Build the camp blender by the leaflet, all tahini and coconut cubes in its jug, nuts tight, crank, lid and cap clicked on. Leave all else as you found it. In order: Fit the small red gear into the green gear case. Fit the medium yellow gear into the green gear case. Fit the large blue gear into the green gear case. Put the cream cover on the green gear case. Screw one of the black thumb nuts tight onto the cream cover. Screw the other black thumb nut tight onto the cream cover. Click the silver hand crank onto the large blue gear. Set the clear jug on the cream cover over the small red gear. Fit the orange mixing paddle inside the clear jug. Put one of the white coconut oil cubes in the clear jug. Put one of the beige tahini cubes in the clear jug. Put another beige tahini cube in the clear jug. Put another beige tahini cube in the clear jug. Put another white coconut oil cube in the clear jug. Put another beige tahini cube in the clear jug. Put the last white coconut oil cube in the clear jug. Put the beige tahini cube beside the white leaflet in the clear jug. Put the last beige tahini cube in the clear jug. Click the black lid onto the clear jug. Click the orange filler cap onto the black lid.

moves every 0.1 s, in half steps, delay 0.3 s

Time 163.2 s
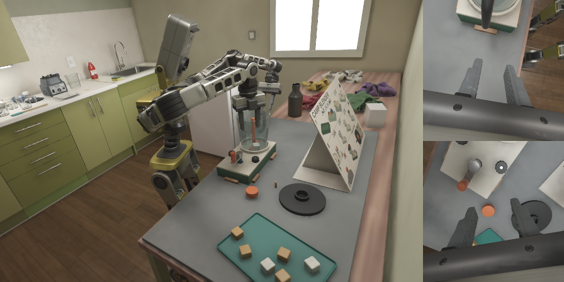C528 R527604454500600500596500528050e464560419 L559617543472586458417501556033e525563619

R467552384500484500500
R468556386498482501500
R469558387498482501500
R468562389498484501500
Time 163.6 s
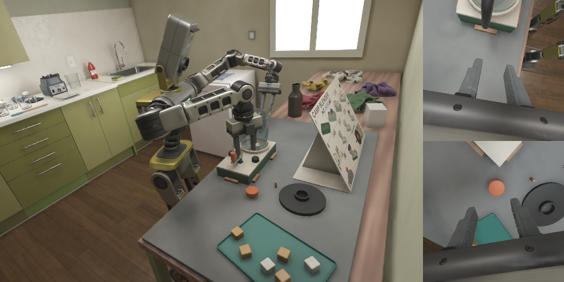C528 R519614428500600501592499540050e450569409 L559617543472586458417501556033e525563619

R468564389499484498500
R469566390499484498500e468524491
R471566396500484500500
R476566413498486501500
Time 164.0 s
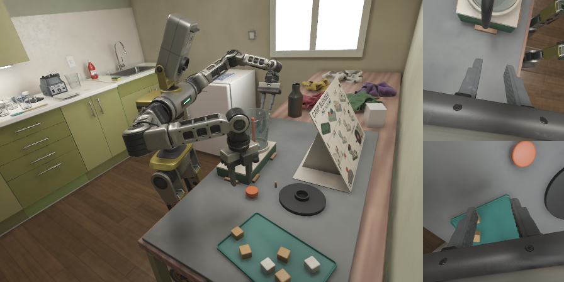C528 R512628404500600501586500551050e440578405 L559617543472586458417501556033e525563619

R482564433497490500500
R488550461499494498500
R494532482
R499514496
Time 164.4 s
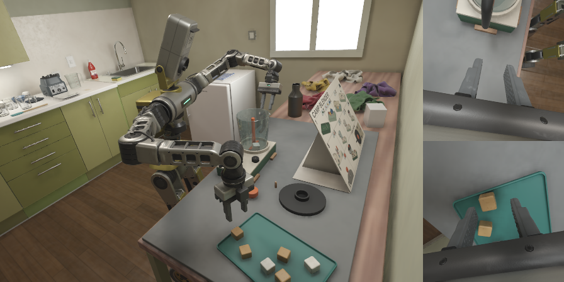C528 R507641386499600500581500559050e438581404 L559617543472586458417501556033e525563619

hold
R501500502
hold
hold
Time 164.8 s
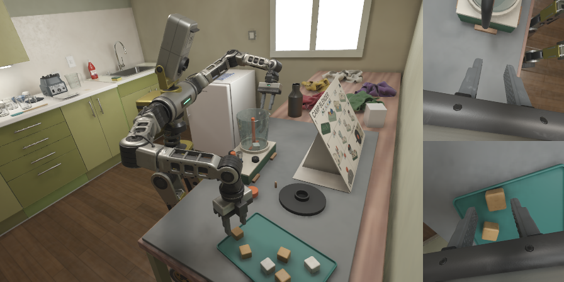C528 R506647382500600500580500560050e437584404 L559617543472586458417501556033e525563619

hold
R501500502
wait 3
R501514502500502500497
R504528502500506500500
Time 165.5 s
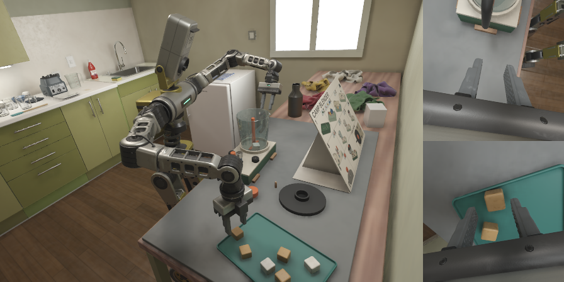C528 R506647383500600500580500560050e438584404 L559617543472586458417501556033e525563619

R503532500500506500497
R503528500500504500500
R500518500500502500497
hold
